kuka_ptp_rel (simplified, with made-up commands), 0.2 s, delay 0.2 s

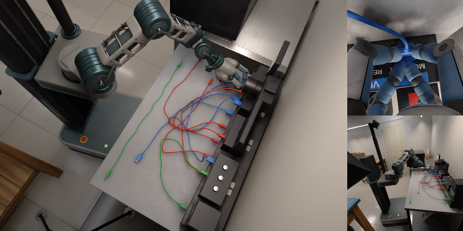R joints 28 -70 52 93 36 -6 2, 746 153 48, 79 -7 -60, 54 54 65, 8, tips 0 -19 155, 24 0 158, 0 9 151, -8 0 151. Torso joints 564. Base. Camera 588 -470 1035, -9 37 -93, 96 27 2

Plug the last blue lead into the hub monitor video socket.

PTP_REL {A1 0.37, A2 -1.18, A3 -0.72, A4 1.00, A5 0.56, A6 0.17, A7 0.70}
GRIP(16.2)
SET_thumb({thumb_x 0.0, thumb_y -8.8, thumb_z 2.3})
SET_index({index_x 12.9, index_y 0.0, index_z 4.0})
SET_middle({middle_x 0.0, middle_y 9.2, middle_z 3.7})
SET_ring({ring_x -9.2, ring_y 0.0, ring_z 3.7})
